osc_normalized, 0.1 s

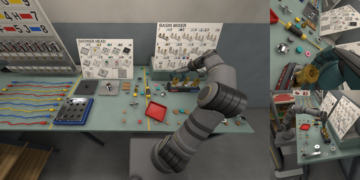R 478 -132 893, 1 -1 -100, 39 92 0, 44, tips 13 11 104, 20 68 105, 5 68 106. Base. Head 0 50. Camera 17 158 1331, 64 0 -77, 0 -100 0

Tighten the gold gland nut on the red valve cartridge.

[0.006, -0.001, 0.000, 0.008, -0.003, 0.036, -0.10, 0.000, 0.000, 0.000, 0.000, 0.000, 0.000, 0.000, 0.000, 0.000, 0.000, 0.000, 0.000, 0.000, 0.000]
